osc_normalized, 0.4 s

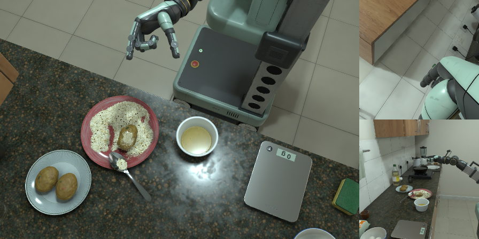R 138 658 1331, -41 91 -4, 91 41 1, 60, tips 15 -5 125, 15 97 126, 6 43 74, -10 40 66. Camera -58 1010 1978, 12 -33 -94, -93 -37 1

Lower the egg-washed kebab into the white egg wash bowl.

[0.116, -0.017, -0.377, -0.417, -0.108, -0.109, -0.18, 0.000, -0.023, -0.009, 0.000, 0.027, -0.002, 0.006, 0.000, 0.004, -0.001, 0.000, -0.001]
